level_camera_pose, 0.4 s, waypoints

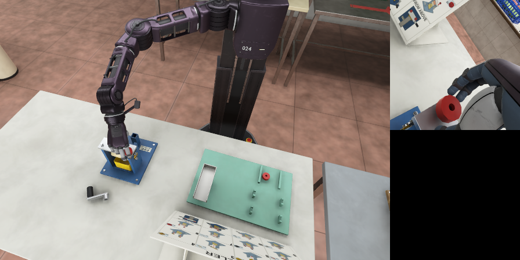R -220 692 425, 2 100 -1, 20 -2 -98, 40, tips 12 13 104, 20 65 106, 5 66 105, -8 34 56, -18 33 50. Base. Camera 860, 2 80 60, 100 -3 0
R445673356502600499520498402040t500500500i500500500m500500500r500500500l500500500 B500500500

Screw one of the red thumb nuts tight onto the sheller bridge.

R445673356502600499523498403040m500501500
